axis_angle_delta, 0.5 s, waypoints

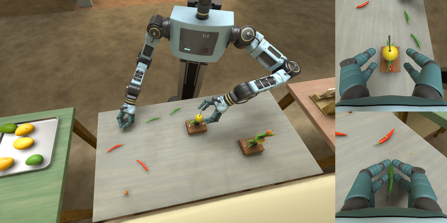R 545 -339 886, 78 -15 -61, -19 -98 0, 1, tips 19 -8 131, 19 9 131, -19 14 131, -19 -13 131. L 444 104 1005, 25 -63 -73, -93 -37 0, 62, tips 18 39 131, 19 -40 130, -19 -42 131, -19 38 131. Base. Camera 889 -2 1719, -51 -11 -86, -21 98 0

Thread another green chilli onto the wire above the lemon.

right position: 0.2 0.1 0.3; rotation: -0.02 0.04 1.00 0.7; gripper: 0.0; thumb: 0.0 0.4 -0.2; index: 0.0 -0.6 -0.2; middle: 0.0 -0.6 -0.2; ring: 0.0 0.7 -0.2
left position: -1.4 9.4 2.5; rotation: 0.08 0.58 -0.81 0.2; gripper: 6.0; thumb: 0.0 0.0 0.0; index: 0.0 0.1 0.1; middle: 0.0 0.3 0.0; ring: 0.0 0.0 0.0
base: 0.0 0.0 0.0
